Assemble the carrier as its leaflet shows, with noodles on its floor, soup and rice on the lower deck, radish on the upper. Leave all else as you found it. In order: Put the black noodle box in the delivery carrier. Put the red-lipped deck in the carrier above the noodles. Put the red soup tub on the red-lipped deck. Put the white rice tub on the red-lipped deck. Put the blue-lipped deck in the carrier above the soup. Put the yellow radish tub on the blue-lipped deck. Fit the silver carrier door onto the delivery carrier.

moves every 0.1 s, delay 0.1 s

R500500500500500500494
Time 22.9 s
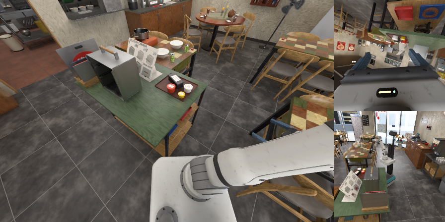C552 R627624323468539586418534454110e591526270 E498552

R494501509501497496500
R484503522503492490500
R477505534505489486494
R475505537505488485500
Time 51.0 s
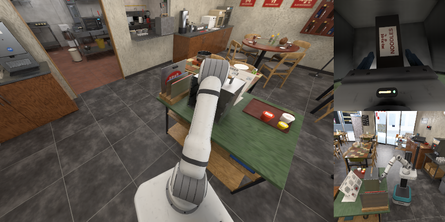C545 R589659428548576543567500426091e542541345 E475545

R458481461
R458479463499499500460
R460475469497495498460
R462472478495490496460
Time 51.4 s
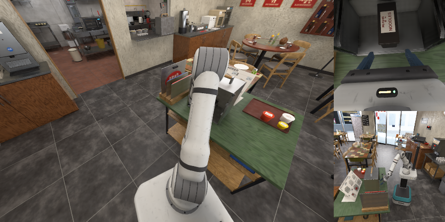C545 R572651413548576544568499427091e532530332 E475545

R468473490493486494500
R474477498492484493460
R480483504491483492466
R484487507491483491500
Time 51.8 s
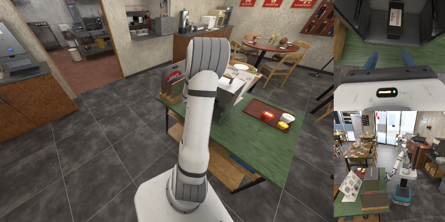C545 R560641409546576546580487442058e527524323 E475545

R487490509491484491500
R489491510491484490500
R490493511491484490500
R491494511491484490500
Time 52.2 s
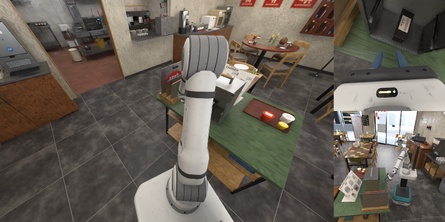C545 R555637413546576546588469464038e524524323 E475545

R492495512491485490500
R493494512491485490500
R493495512491485490500
R493495512491484490500
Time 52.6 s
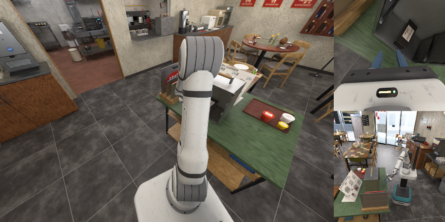C545 R552635418546576546588454488038e523525325 E475545

R494495513490485490500
R494494514490485490500
R494494514491485490500
R494493514491484490500
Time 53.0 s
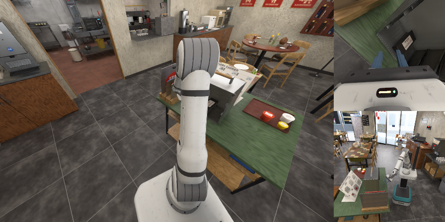C545 R549633423547576546580442513038e522526327 E475545

R494492515491485490500
R494492516490485490500
R494492516490485490500
R495490516490485490500
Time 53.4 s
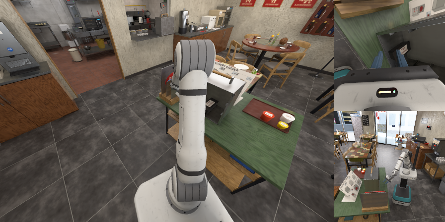C545 R547630429548575545566435537038e521528330 E475545

R495490516491484490500
R494490516491484490500
R494490517491485489500
R494489517491485489500
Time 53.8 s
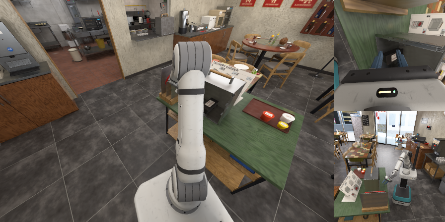C545 R544626436548575546547434559038e519529333 E475545

R495489517490485490500
R495488517490485490500
R495488518490485490500
R495489519491485490500
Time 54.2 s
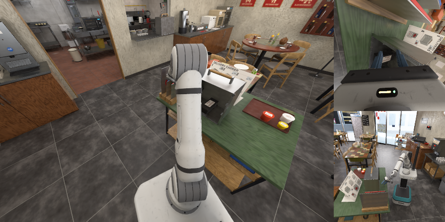C545 R542621443549574546523438575038e518532336 E475545

R495490519491485490500
R495490520490485490500
R495491520490485490500
R496493520490485490500
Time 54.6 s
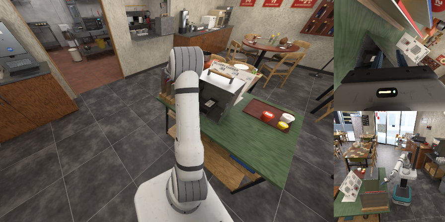C545 R540617450550574546499448585038e517535340 E475545

R496494520490485490500
R496495521490485490500
R497496522491485490500
R497497523491485490500
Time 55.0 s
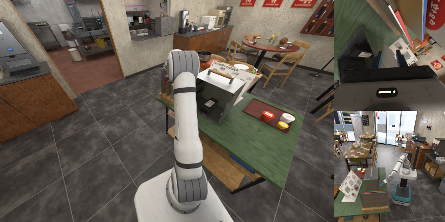C545 R539615459551573546474463589038e516540346 E475545

R497499523490485490500
R497500524490485490500
R498502524490485490500
R498503524490485490500
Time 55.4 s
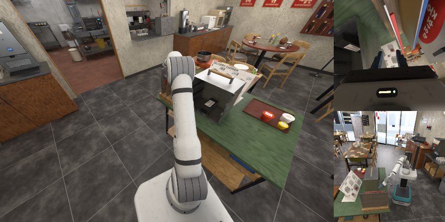C545 R538615468551573546452480585038e515547353 E475545

R498506525490485490500
R499507524492486491500
R500505516495491494500
R500501507498496498500
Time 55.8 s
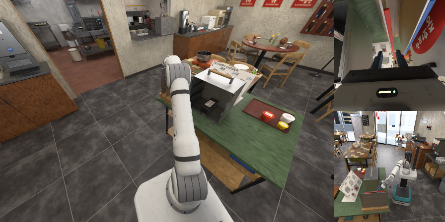C545 R537617478551572547434498575038e515556360 E475545

R500499502499499499500
hold
R500500500500500500500
hold
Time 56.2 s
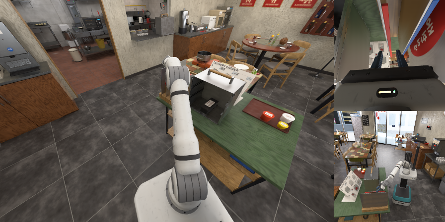C545 R537617479552572546433501574038e515557360 E475545

hold
hold
hold
R506509505
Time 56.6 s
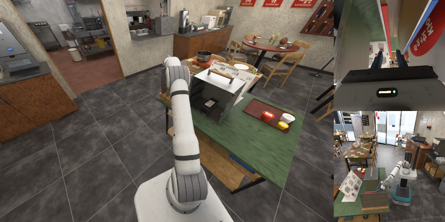C545 R537617479551572546433500574038e515557360 E475545

R511517510
R513522512
R511519511500499500500
R510515509
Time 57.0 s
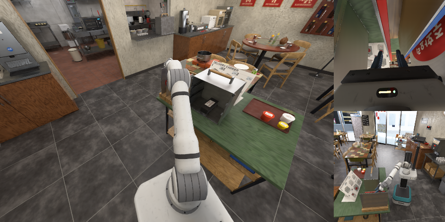C545 R541624483551572546433500574038e517563364 E475545

R510513509
R507509506
hold
hold
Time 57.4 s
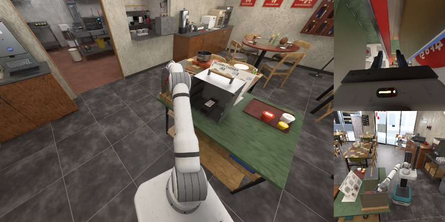C545 R544628485551572547432500574038e518567367 E475545

R500499499500500500462
hold
hold
hold
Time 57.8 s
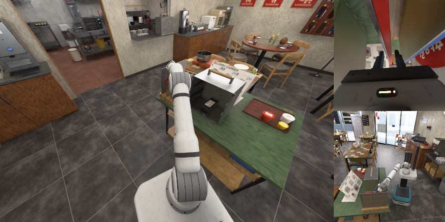C545 R544628485551572547432500574021e518567367 E475545

hold
hold
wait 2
R500489500
R500478500
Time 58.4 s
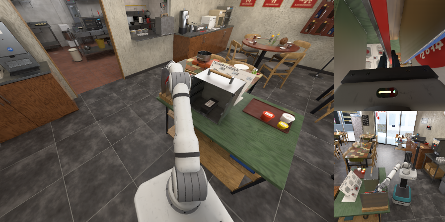C545 R544628485551572547433500574012e518567367 E475545

R499466500501500500500
R498462497
R492458490503503501500
R484459479504506503500
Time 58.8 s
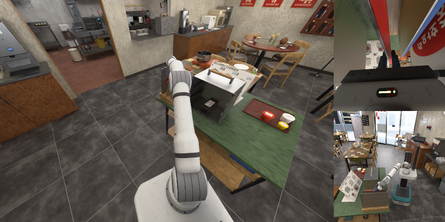C545 R544616484551572547433500574012e518562364 E475545

R475464468506510504500
R470472460507512505500
R467481457508513505500
R466485455509514506500
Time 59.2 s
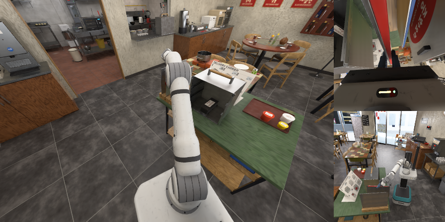C545 R533603472553571546444489582012e512546351 E475545

R466489454509514506500
R467491453510515505500
R471494453510515505500
R474497455511515505500
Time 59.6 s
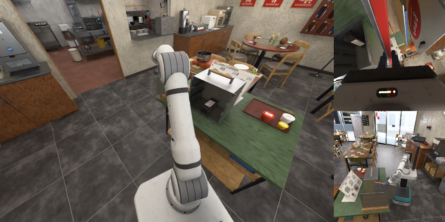C545 R520599454557569545462474589012e507535338 E475545

R479501457512515504500
R483505459512515503500
R488508461512515503500
R492511463513515503500
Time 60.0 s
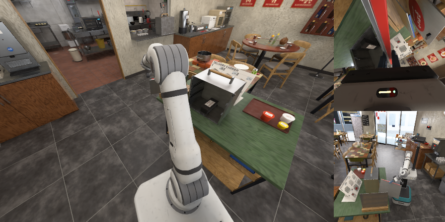C545 R512600437563564543483457589012e504529329 E475545

R497513465514515502500
R500516467514514501500
R503517469513514500500
R505518470514514500500
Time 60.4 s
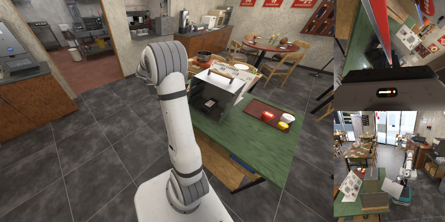C545 R511606423570558542501441581012e502527324 E475545

R508519471514514499500
R510519472514514498500
R512519474514514497500
R513520475514513497500
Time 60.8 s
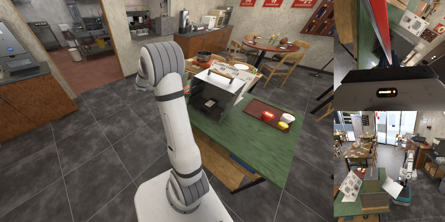C545 R514614412579548537514426566012e499528325 E475545

R516521477514513496500
R519521478514513495500
R521521480514513495500
R522522481514513494500
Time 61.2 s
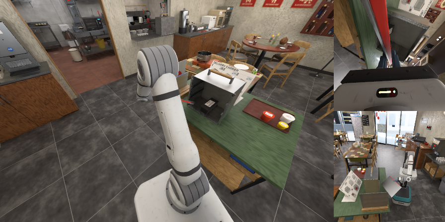C545 R521623403588537530520414548012e496533331 E475545

R524521481514513493500
R524522481514512492500
R524522481514512492500
R525522480513512491500
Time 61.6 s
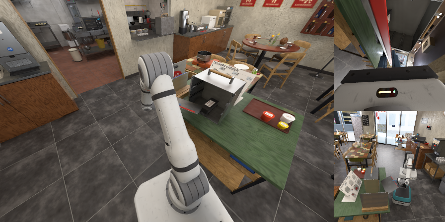C545 R530632395595523519518405527012e494541341 E475545

R525522480513512490500
R525522479512512490500
R523521479512511490500
R521519481510510490500
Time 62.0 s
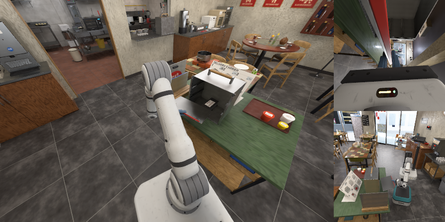C545 R540642387600508505508401509012e494552352 E475545

R514513487507506493500
R507506494504503497500
hold
R500499499501500499500
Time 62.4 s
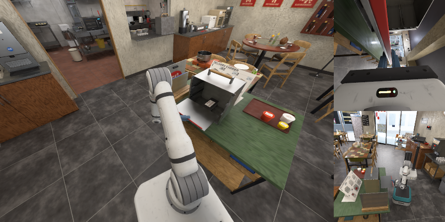C545 R545646383600501497501400500012e495558357 E475545

hold
hold
hold
hold
R505498503501501498500
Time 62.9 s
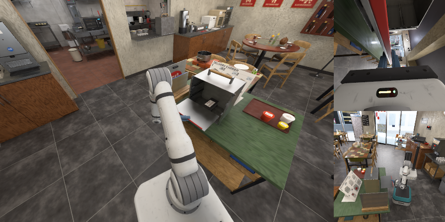C545 R545647382600501497501400500012e495558357 E475545

R510498507502501498500
R513498510502501498500
R513499511
R513499512
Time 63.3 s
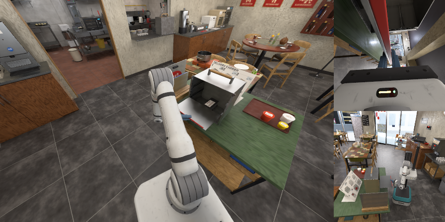C545 R549646385600500496500400499012e499559359 E475545

R514499512
R515499513
R516499515
R522499519
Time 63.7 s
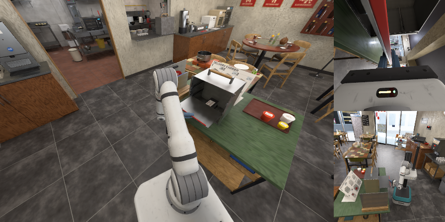C545 R555646391600499496499400499012e504560361 E475545

R526499524
R529498526
R529498526
R529498526
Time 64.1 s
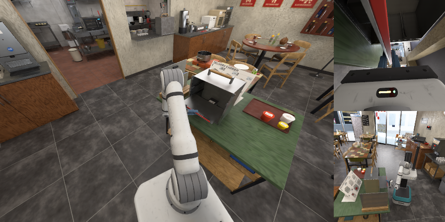C545 R565646400600500496500400500012e512562364 E475545

R529498526
R529498527
R529498526
R528498526
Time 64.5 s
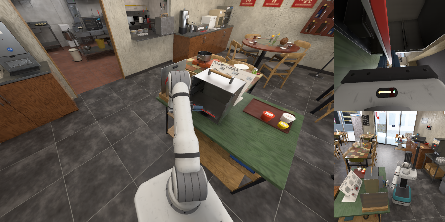C545 R577647411600500496500400500012e520567367 E475545

R526498524
R519497518
R512497511
R508497507
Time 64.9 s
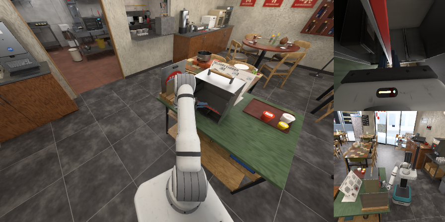C545 R586647419600500496500400500012e525570368 E475545

R507497506
R505497504
hold
hold
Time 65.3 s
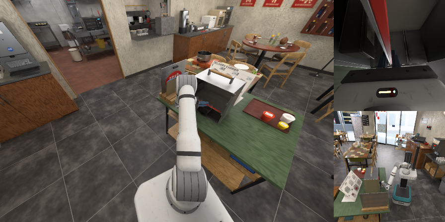C545 R588647421600500496500400500012e527571369 E475545

R499498499501500498519
hold
R498498498
hold
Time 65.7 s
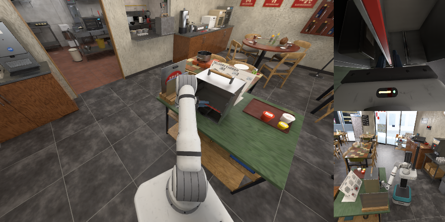C545 R588646421600499496499400499028e526571369 E475545

R499501499
hold
hold
hold
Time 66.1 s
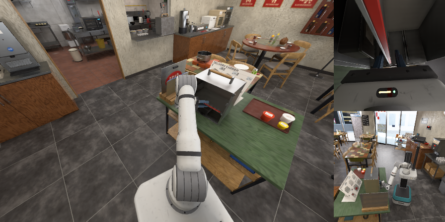C545 R588646421600498496498400499031e526571369 E475545

R490500491
R480500481
R468499469
R466498462499500500540
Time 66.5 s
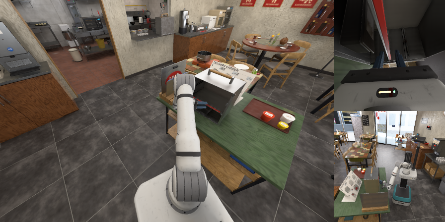C545 R581646414600499497499400499031e522568368 E475545

R474495454496500501540
R489494448492499503540
R509493445489499505540
R524494447486498506540
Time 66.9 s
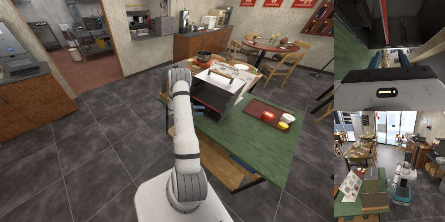C545 R575644395600502499502400508059e518557361 E475545

R537495453484498507540
R544496459483497507532
R548497465483497507500
R550497469482496507500
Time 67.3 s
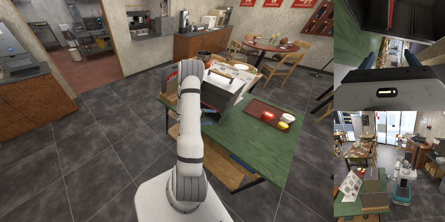C545 R591643378599511502510405531095e530546352 E475545

R553497475482496507500
R555497479482495507500
R556498485482495507500
R557498490482494507500
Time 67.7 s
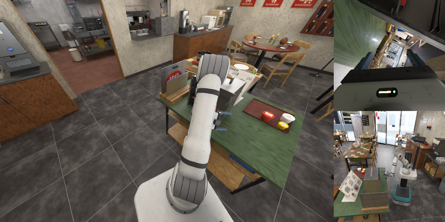C545 R613642369597522504516418554100e546540342 E475545

R558498495483494507500
R559498499483493507500
R559498503483493506500
R559498506483492505500
